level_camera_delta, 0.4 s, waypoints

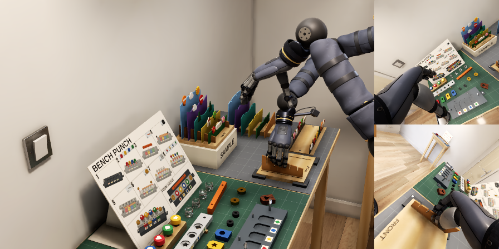R 305 867 1481, -3 100 -8, -34 -8 -94, 0, tips 15 39 124, 21 54 126, 4 53 124, -13 52 122, -28 51 110. L 194 498 1178, 0 100 0, 89 0 -45, 96, tips 15 12 123, 21 -106 124, 4 -106 125, -13 -107 122, -28 -104 102. Base. Camera 929, -2 43 90, 100 4 0

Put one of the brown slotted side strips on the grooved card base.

R499506499502499501501t500511496i500492497m500498499r500499500l499499500 L500500500 B500500500
